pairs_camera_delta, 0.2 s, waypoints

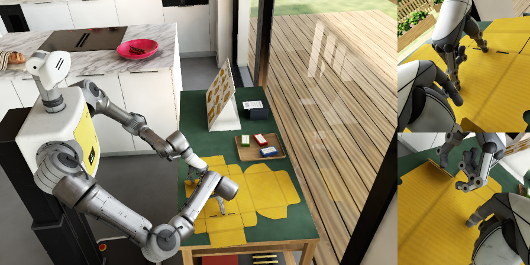R 92 311 1438, 6 77 63, -12 -62 77, 76, tips 8 -13 132, 17 110 135, 6 47 80, -11 44 72. L -2 240 1498, 2 86 50, -91 -19 36, 24, tips 15 -22 122, 17 -79 124, 7 -47 81, -11 -44 71. Base. Camera 1967, -5 -79 -61

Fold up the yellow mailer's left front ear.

R: position x=+0 y=+13 z=+7 rotation rx=-1.3 ry=+0.1 rz=+0.5 grip=-15 thumb thumb_x=+1 thumb_y=+8 thumb_z=+2 index index_x=-1 index_y=-12 index_z=+2 middle middle_x=+0 middle_y=+0 middle_z=+0 ring ring_x=+0 ring_y=+0 ring_z=+0 | L: position x=+3 y=+21 z=+2 rotation rx=-0.8 ry=+1.0 rz=-1.2 grip=-1 thumb thumb_x=+0 thumb_y=-1 thumb_z=+0 index index_x=+0 index_y=+0 index_z=+0 middle middle_x=+0 middle_y=+0 middle_z=+0 ring ring_x=+0 ring_y=+0 ring_z=+0
